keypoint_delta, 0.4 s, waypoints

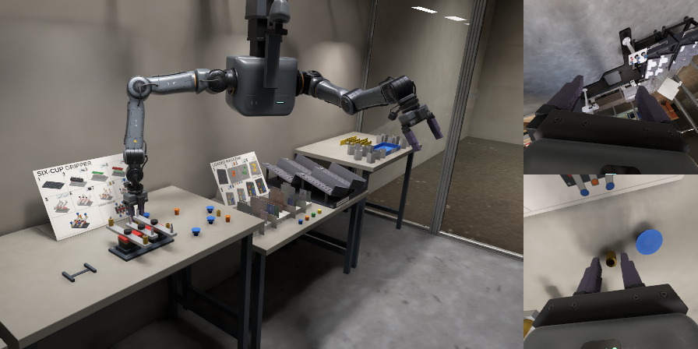R -519 771 1656, 0 100 0, 63 0 78, 36. L 591 301 1378, 50 83 -27, 83 -36 42, 94. Base. Camera 1658, 2 31 95, 100 -5 0

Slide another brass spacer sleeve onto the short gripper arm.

R500511500 B500500500
